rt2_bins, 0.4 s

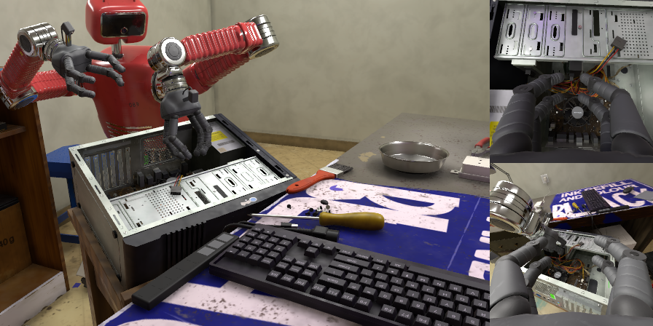R 612 331 953, 11 92 -37, 97 -18 -15, 70, tips 18 -43 146, 18 43 147, -18 43 147, -18 -43 147. L 546 511 780, 13 31 -94, 85 -52 -5, 24, tips 18 20 147, 18 -19 146, -18 -19 146, -18 19 146. Camera 1417 1043 1104, -86 -39 -33, -41 91 -2

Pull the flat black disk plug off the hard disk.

0 128 128 128 128 128 128 112 128 128 128 128 128 128 128 128 128 128 128 128 123 124 99 109 140 128 207 128 128 128 128 128 128 128 128 128 128 128 128
